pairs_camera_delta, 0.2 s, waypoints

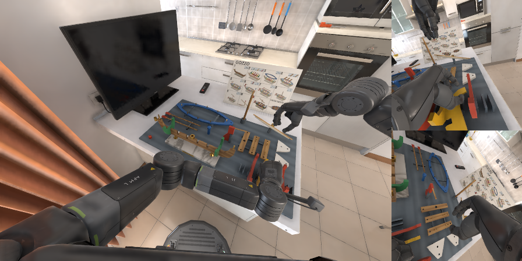R 339 -17 515, 0 68 73, -27 -71 66, 24, tips 15 27 124, 23 67 126, 6 67 125, -10 40 66, -22 39 59. L 330 183 534, 50 43 76, -21 90 -38, 13, tips 15 -27 124, 16 -67 125, 6 -44 75, -9 -40 66, -21 -39 60. Base. Head 3 47. Camera 1480, 0 -68 -73

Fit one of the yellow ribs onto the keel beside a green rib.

R: position x=+0 y=+0 z=+0 grip=+1 thumb thumb_x=+0 thumb_y=+1 thumb_z=+0 index index_x=+0 index_y=+0 index_z=+0 middle middle_x=+0 middle_y=+0 middle_z=+0 ring ring_x=+0 ring_y=+0 ring_z=-1 little little_x=+0 little_y=+0 little_z=+0 | L: position x=+8 y=+7 z=+12 rotation rx=+0.0 ry=+0.1 rz=+0.0 grip=-1 thumb thumb_x=+0 thumb_y=+0 thumb_z=+0 index index_x=+0 index_y=+0 index_z=+0 middle middle_x=+0 middle_y=+0 middle_z=+0 ring ring_x=+0 ring_y=+0 ring_z=+0 little little_x=+0 little_y=+0 little_z=+0 | base forward=+0 left=+0 turn_left=+0.0 | head pan=-0.1 tilt=-0.1
